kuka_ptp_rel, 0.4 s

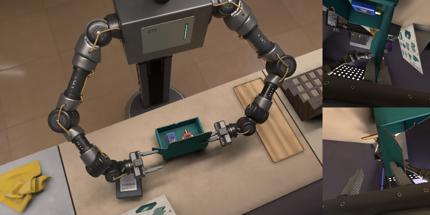R joints 48 42 -69 74 -38 48 30, 533 -160 1027, 0 98 -17, -100 0 0, 64. L joints 54 39 -90 85 -11 38 47, 505 69 1027, -2 -99 -17, 100 -2 0, 8. Torso joints 910. Base. Camera 793 -231 2251, -38 12 -92, 29 96 1

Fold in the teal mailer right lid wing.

R: PTP_REL {A1 -3.51, A2 -1.53, A3 0.54, A4 9.17, A5 4.90, A6 -9.34, A7 4.15}
R: GRIP(24.6)
L: PTP_REL {A1 -0.02, A2 -0.09, A3 -0.03, A4 -0.28, A5 0.02, A6 0.21, A7 -0.02}
L: GRIP(0.7)
